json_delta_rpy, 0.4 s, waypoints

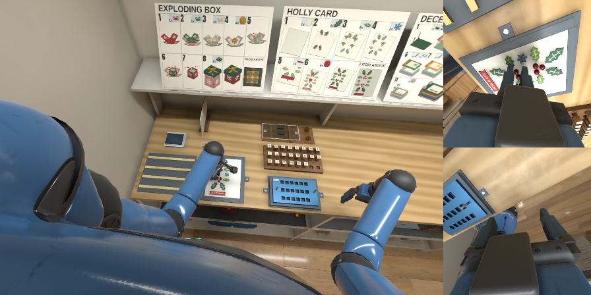R 521 -367 117, 0 0 -100, 0 -100 0, 94. L 456 210 27, 0 0 -100, 98 -21 0, 17. Base. Head 23 58. Camera 94 27 919, 49 21 -85, 39 -92 0

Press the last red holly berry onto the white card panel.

{"right": {"position": {"x": -0.3, "y": 0.0, "z": 0.2}}, "left": {"position": {"x": -13.0, "y": 3.1, "z": -6.1}}, "base": {"forward": -0.1, "left": 0.0, "turn_left": 0.0}}
